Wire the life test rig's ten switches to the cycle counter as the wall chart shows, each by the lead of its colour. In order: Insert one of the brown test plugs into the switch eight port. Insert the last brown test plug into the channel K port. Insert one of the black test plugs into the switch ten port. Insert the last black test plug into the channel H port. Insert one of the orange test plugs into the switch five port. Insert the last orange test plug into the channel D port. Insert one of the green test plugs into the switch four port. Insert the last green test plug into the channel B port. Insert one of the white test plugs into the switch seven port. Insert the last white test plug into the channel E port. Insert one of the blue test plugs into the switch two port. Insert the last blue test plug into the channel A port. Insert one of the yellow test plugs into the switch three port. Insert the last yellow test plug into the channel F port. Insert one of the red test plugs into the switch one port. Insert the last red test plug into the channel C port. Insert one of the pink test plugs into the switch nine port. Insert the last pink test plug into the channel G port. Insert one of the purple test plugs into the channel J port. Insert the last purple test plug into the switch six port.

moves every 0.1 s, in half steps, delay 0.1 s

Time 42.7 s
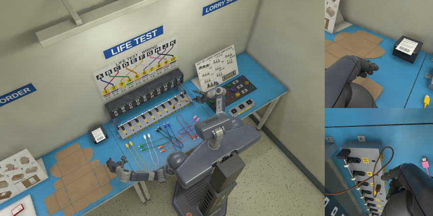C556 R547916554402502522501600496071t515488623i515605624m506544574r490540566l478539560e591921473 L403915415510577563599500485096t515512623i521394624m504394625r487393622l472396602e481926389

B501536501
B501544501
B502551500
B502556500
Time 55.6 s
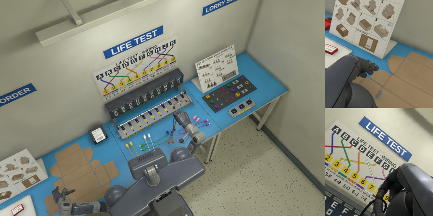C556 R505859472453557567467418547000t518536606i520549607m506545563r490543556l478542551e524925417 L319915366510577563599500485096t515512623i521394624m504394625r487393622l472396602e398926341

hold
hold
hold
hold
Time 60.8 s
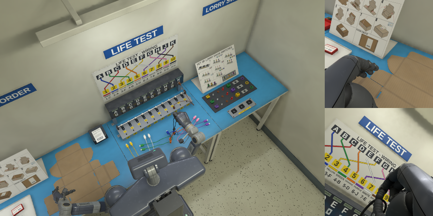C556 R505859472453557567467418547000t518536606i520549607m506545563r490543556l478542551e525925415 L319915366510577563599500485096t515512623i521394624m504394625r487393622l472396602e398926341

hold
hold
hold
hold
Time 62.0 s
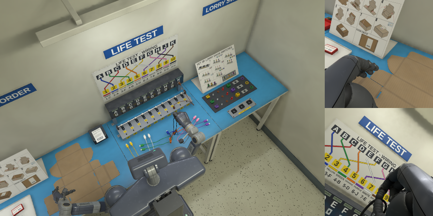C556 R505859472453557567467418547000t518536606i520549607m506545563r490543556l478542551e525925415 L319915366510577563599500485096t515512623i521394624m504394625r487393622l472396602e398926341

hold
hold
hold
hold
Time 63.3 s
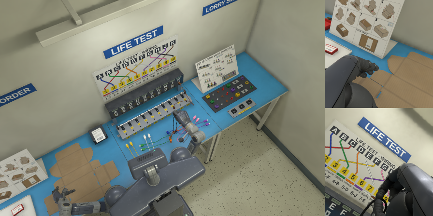C556 R505855473453557567467418547000t518536606i520549607m506545563r490543556l478542551e528922421 L319915366510577563599500485096t515512623i521394624m504394625r487393622l472396602e398926341

R502422510
R500410514
R500402514
R502404513
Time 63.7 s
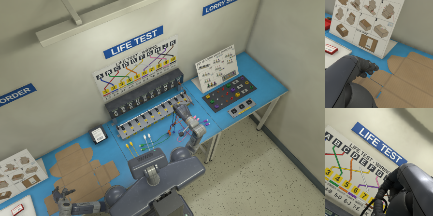C556 R505839476453558567467418547000t518536606i520549607m506545563r490543556l478542551e538907439 L319915366510577563599500485096t515512623i521394624m504394625r487393622l472396602e398926341

R500410511
R500428508
R500448506
R501472501
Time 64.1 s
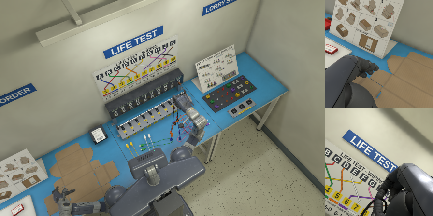C556 R505820479453558567467418547000t518536606i519549607m506545563r490543556l478542551e544886451 L319915366510577563599500485096t515512623i521394624m504394625r487393622l472396602e398926341

hold
hold
hold
hold
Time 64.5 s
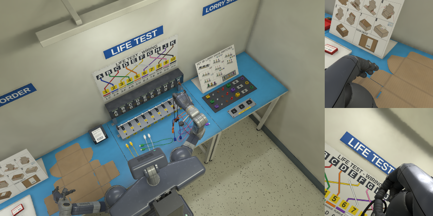C556 R505817480453558567467418547000t518536606i519549607m506545563r490543556l478542551e545883452 L319915366510577563599500485096t515512623i521394624m504394625r487393622l472396602e398926341

hold
R501498496
hold
hold
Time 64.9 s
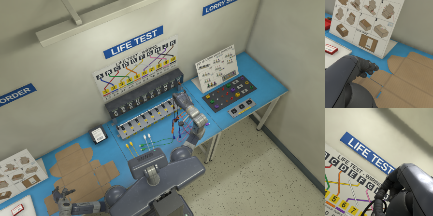C556 R505817480453557567467418547000t518536606i519549607m506545563r490543556l478542551e545883452 L319915366510577563599500485096t515512623i521394624m504394625r487393622l472396602e398926341

hold
hold
hold
hold
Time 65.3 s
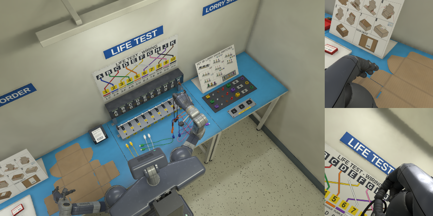C556 R505817479453557567467418547000t518536606i519549607m506545563r490543556l478542551e545883452 L319915366510577563599500485096t515512623i521394624m504394625r487393622l472396602e398926341

hold
hold
hold
hold
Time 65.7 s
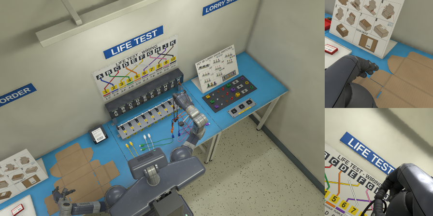C556 R505817479453557567467418547000t518536606i519549607m506545563r490543556l478542551e545883452 L319915366510577563599500485096t515512623i521394624m504394625r487393622l472396602e398926341

hold
hold
hold
hold
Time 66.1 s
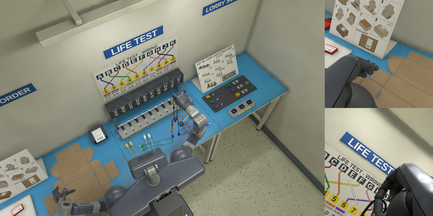C556 R505817479453557567467418547000t518536606i519549607m506545563r490543556l478542551e545883452 L319915366510577563599500485096t515512623i521394624m504394625r487393622l472396602e398926341

hold
hold
hold
hold
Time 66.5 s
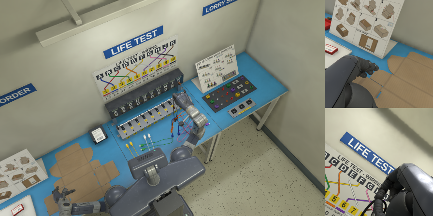C556 R505817479453557567467418547000t518536606i519549607m506545563r490543556l478542551e545883452 L319915366510577563599500485096t515512623i521394624m504394625r487393622l472396602e398926341

hold
hold
hold
hold
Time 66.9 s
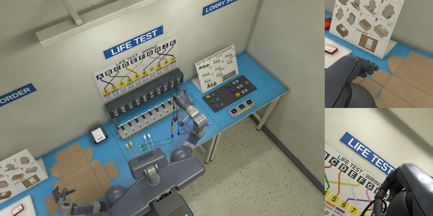C556 R505817479453557567467418547000t518536606i519549607m506545563r490543556l478542551e545883452 L319915366510577563599500485096t515512623i521394624m504394625r487393622l472396602e398926341

hold
hold
hold
R494500489499496499500
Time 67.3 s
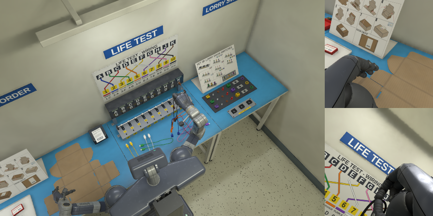C556 R505817479453557567467418547000t518536606i519549607m506545563r490543556l478542551e545883452 L319915366510577563599500485096t515512623i521394624m504394625r487393622l472396602e398926341

R484504479499494499500
R474506469497490497500
R466508458494482494500e513488498
R456508445491474492500e530480493
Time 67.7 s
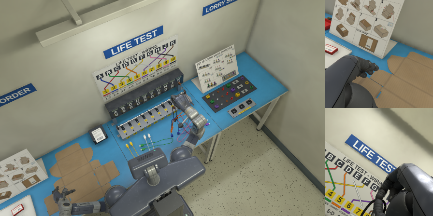C556 R502818476451559564464419547000t518536606i519549607m506545563r490543556l478542551e544882453 L319915366510577563599500485096t515512623i521394624m504394625r487393622l472396602e398926341

R448510438489468489500e534476491
R446512435489468489500e517476500
R446514438490470490500e496478510
R453512448493480493500e485482516
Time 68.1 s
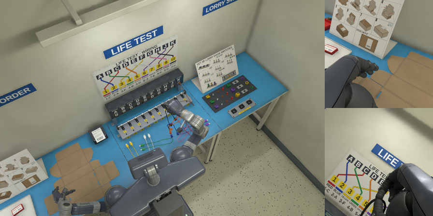C556 R490821463443567548448426543000t518536606i519549607m506545563r490543556l478542551e550877452 L319915366509577563599500485096t515512623i521394624m504394625r487393622l472396602e398926341

R463508458497490497500e489486511
R474504466e493488507
R486506475500498500500
R494518483
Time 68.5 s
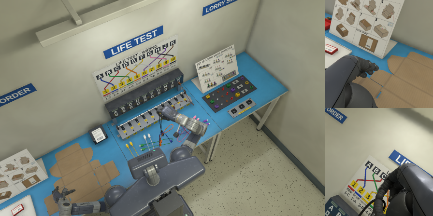C556 R481823453441570540442429539000t518536606i519549607m506545563r490543556l478542551e548873454 L319915367510577563599500485096t515512623i521394624m504394625r487393622l472396602e398926341

R501536490e514538480
R507556501e521570462
R511566517499500499500e502592458
R512556545496500493500
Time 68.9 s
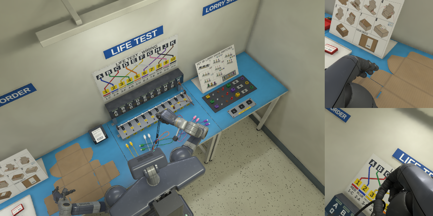C556 R480831451441571540441429539000t517536606i519549607m506545563r490543556l478542551e550882450 L319915366510577563599500485096t515512623i521394624m504394625r487393622l472396602e398926341

R508542572491500489500
R502538583489500483500
R501542582487500479500
R499550578486500475500
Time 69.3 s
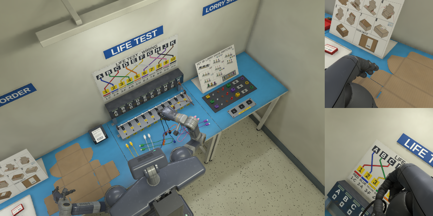C556 R482843465447577535436437543000t518536606i519549607m506545563r490543556l478542551e546894446 L319915366510577563599500485096t515512623i521394624m504394625r487393622l472396602e398926341

R499554572484502473500
R498560568483502472500
R496564564483500472500
R498568559483500472500e499492507
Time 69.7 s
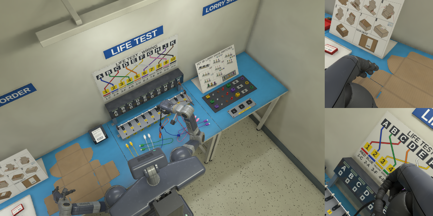C556 R482856482464590524425457550000t518536606i520549607m506545563r490543556l478542551e545893447 L319915366510577563599500485096t515512623i521394624m504394625r487393622l472396602e398926341

R502572555483502472500e500492506
R510574549484502473500e500496503
R520574545486502475500
R529576539487500479500
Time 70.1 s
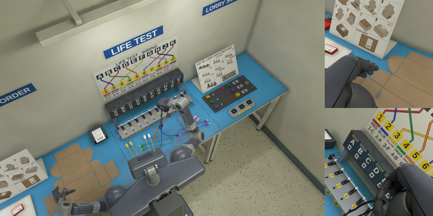C556 R483873494484598510418481554000t517536606i520549607m506545563r490543556l478542551e544892448 L319915366510577563599500485096t515512623i521394624m504394625r487393622l472396602e398926341

R531576534488500480500
R524570521491500486500
R516560510496500493500
R510544501499502496500
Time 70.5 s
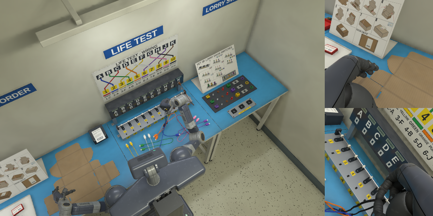C556 R490892502499600500417499555000t517536606i520549607m506545563r490543556l478542551e544896445 L319915366510577563599500485096t515512623i521394624m504394625r487393622l472396602e398926341

R503528497
R500514497
hold
hold
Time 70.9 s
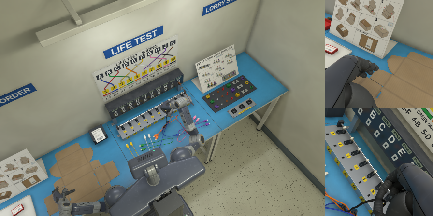C556 R491898502500600500417500556000t517536606i520549607m506545563r490543556l478542551e544899443 L319915366510577563599500485096t515512623i521394624m504394625r487393622l472396602e398926341

hold
hold
hold
hold
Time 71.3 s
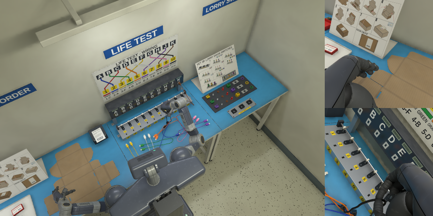C556 R491898502500600500417500556000t517536606i520549607m506545563r490543556l478542551e544899443 L319915366510577563599500485096t515512623i521394624m504394625r487393622l472396602e398926341

R513502481
R525508466e520518474
R536512452
R543514442
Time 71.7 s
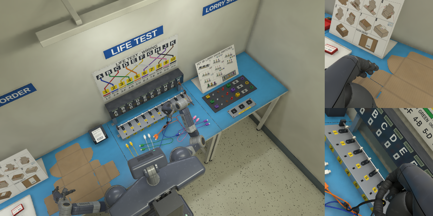C556 R493899498500600500417500556000t517536606i520549607m506545563r490543556l478542551e546901440 L319915367510577563599500485096t515512623i521394624m504394625r487393622l472396602e398926341

R546518439
R546520439e523528442
R546516439e540514439
R547508440e546506439
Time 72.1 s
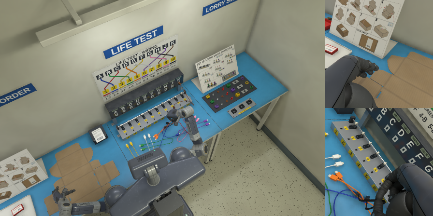C556 R503903485500600500417500556000t517536606i520549607m506545563r490543556l478542551e551908428 L319915366509577563599500485096t515512623i521394624m504394625r487393622l472396602e398926341

R546486444e543492456
R542462449e546474473
R535444459e545462494
R527434470e540454511
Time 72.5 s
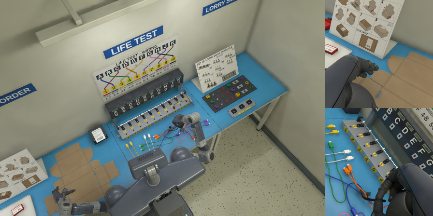C556 R514898472500600500417500556000t517536606i520549607m506545563r490543556l478542551e563904417 L319915366510577563599500485096t515512623i521394624m504394625r487393622l472396602e398926341

R518426481e545436519
R511422489e547424521
R507424496500500500500e544416518
R504430499e533426515
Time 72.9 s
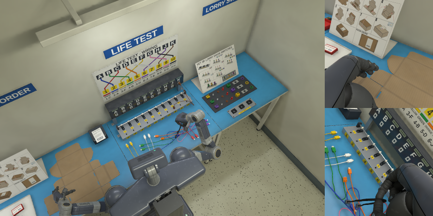C556 R517884468500600500417500556000t517536606i520549607m506545563r490543556l478542551e571893420 L319915367510577563599500485096t515512623i521394624m504394625r487393622l472396602e398926341

R503444497e517446517
R501460499e507464515
R500478500
hold
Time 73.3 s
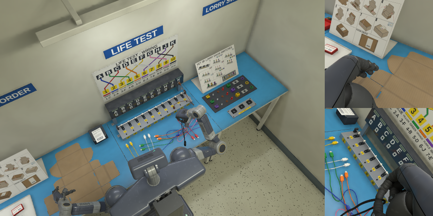C556 R518872468500600500417500556000t517536606i520549607m506545563r490543556l478542551e576880424 L319915366510577563599500485096t515512623i521394624m504394625r487393622l472396602e398926341

hold
hold
hold
hold
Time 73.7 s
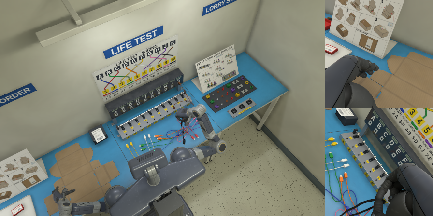C556 R518871469500600500417500556000t517536606i520549607m506545563r490543556l478542551e576879424 L319915366510577563599500485096t515512623i521394624m504394625r487393622l472396602e398926341

hold
hold
hold
hold
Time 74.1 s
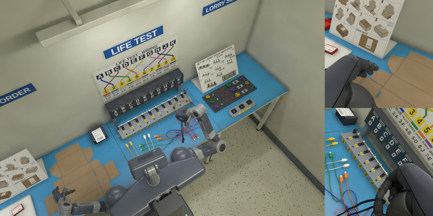C556 R518871469500600500417500556000t517536606i520549607m506545563r490543556l478542551e576879424 L319915366510577563599500485096t515512623i521394624m504394625r487393622l472396602e398926341

hold
hold
hold
hold
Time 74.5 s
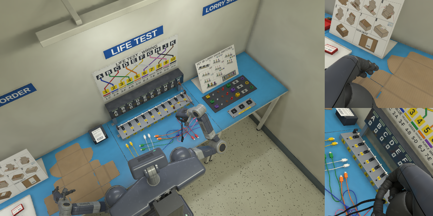C556 R518871469500600500417500556000t517536606i520549607m506545563r490543556l478542551e576879424 L319915366510577563599500485096t515512623i521394624m504394625r487393622l472396602e398926341

hold
hold
hold
hold
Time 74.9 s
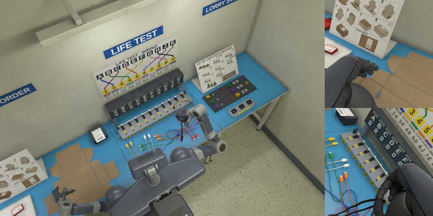C556 R518871469500600500417500556000t517536606i520549607m506545563r490543556l478542551e576879424 L319915366510577563599500485096t515512623i521394624m504394625r487393622l472396602e398926341

hold
hold
hold
hold
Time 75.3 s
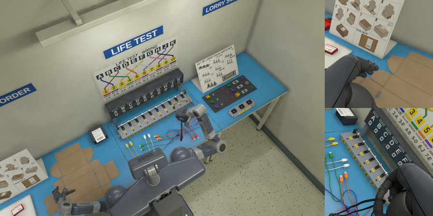C556 R518871469500600500417500556000t517536606i520549607m506545563r490543556l478542551e576879424 L319915366510577563599500485096t515512623i521394624m504394625r487393622l472396602e398926341

hold
hold
hold
hold
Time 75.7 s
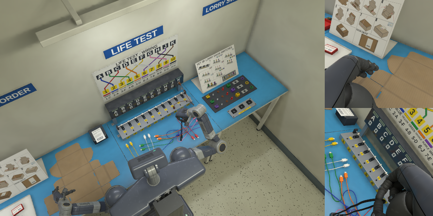C556 R518871469500600500417500556000t517536606i520549607m506545563r490543556l478542551e576879424 L319915366510577563599500485096t515512623i521394624m504394625r487393622l472396602e398926341

hold
hold
hold
hold
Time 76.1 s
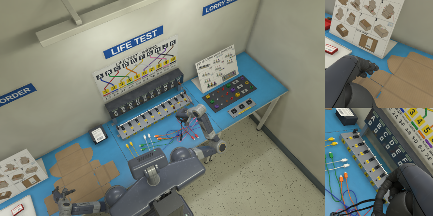C556 R518871469500600500417500556000t517536606i520549607m506545563r490543556l478542551e576879424 L319915366510577563599500485096t515512623i521394624m504394625r487393622l472396602e398926341

hold
B500497500
B500488500
B500476500
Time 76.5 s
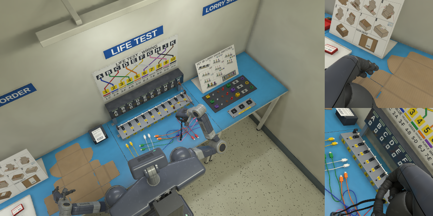C556 R518871469500600500417500556000t517536606i520549607m506545563r490543556l478542551e576879424 L319915367510577563599500485096t515512623i521394624m504394625r487393622l472396602e398926341

B499464500
B499454500
B499447500
B499443500
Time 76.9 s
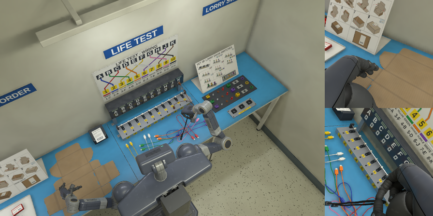C556 R530871476500600500417500556000t517536606i520549607m506545563r490543556l478542551e589879432 L332915374510577563599500485096t515512623i521394624m504394625r487393622l472396602e411926349

B499441500
B499442499
R500498497 B499446499
B499453500
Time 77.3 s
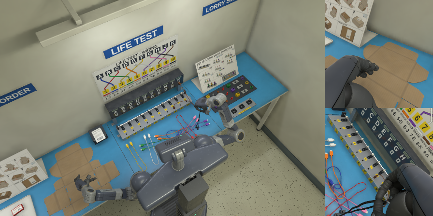C556 R553871490500600500417500556000t517536606i520549607m506545563r490543556l478542551e611879445 L355915388510577563599500485096t515512623i521394624m504394625r487393622l472396602e433926362

B499461500
B499472500
B500484500
hold
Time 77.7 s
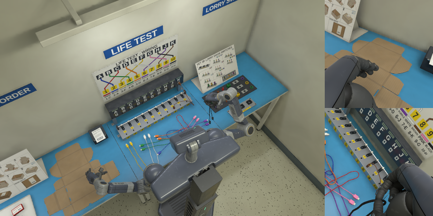C556 R570871499500600500417500556000t517536606i520549607m506545563r490543556l478542551e627879454 L371915397509577563599500485096t515512623i521394624m504394625r487393622l472396602e449926371

hold
hold
hold
hold
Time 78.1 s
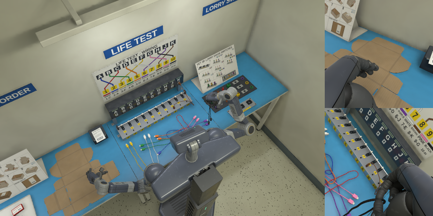C556 R569871499500600500417500556000t517536606i520549607m506545563r490543556l478542551e628879455 L370915397510577563599500485096t515512623i521394624m504394625r487393622l472396602e449926372

hold
hold
hold
hold
